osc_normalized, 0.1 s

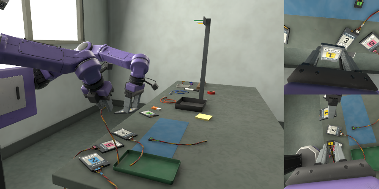R 558 55 166, 2 59 -80, 100 -3 0, 23. L 585 254 109, -20 3 -98, -17 -99 0, 69. Camera 915 -652 409, -28 93 -24, 95 30 3

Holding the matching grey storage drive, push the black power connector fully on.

[0.000, 0.000, 0.000, 0.000, 0.000, 0.000, 1.00, -0.001, -0.017, 0.022, -0.003, 0.011, 0.114, -0.25]
